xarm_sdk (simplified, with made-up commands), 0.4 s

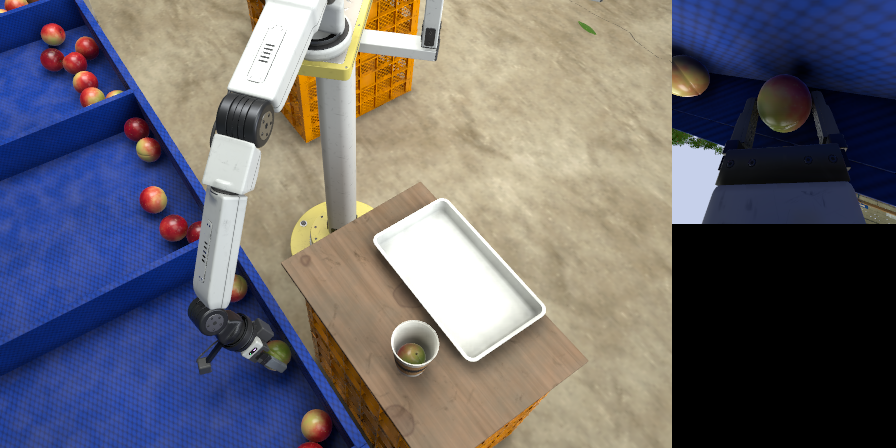R 660 23 48, -4 51 -86, -72 -61 -33, 58. Camera 1019 265 1151, -52 -14 -84, -22 98 -3
arm.set_servo_cartesian([659.9, 23.1, 48.4, -158.9, 23.2, -40.9])
arm.set_gripper_position(722)

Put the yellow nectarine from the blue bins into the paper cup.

arm.set_servo_cartesian([668.8, 26.9, 138.0, -160.7, 19.3, -39.9])
arm.set_gripper_position(694)
